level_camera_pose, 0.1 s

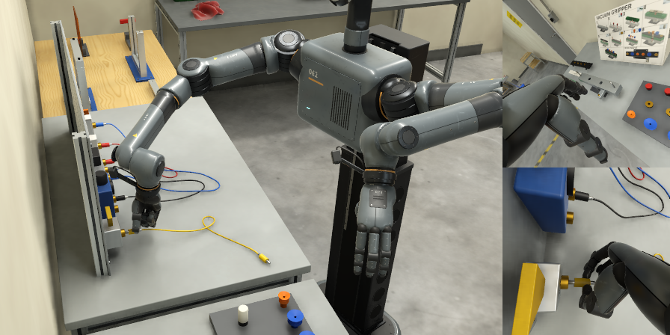R -298 1021 1240, -22 82 -53, 11 57 82, 2, tips 15 32 107, 25 55 109, 6 45 64, -14 43 56. L 240 772 896, 0 100 0, 13 0 99, 96, tips 17 13 122, 29 -106 123, 6 -107 125, -18 -107 121. Base. Camera 1075, 1 54 84, 100 -2 0
R426755560478582447511557582002t500500500i500500500m500500500r500500500 L560693474500600500513500599096t500500500i500500500m500500500r500500500 B500500500

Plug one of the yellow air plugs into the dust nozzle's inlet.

R424755559478582447511557582000t503511495i499490493
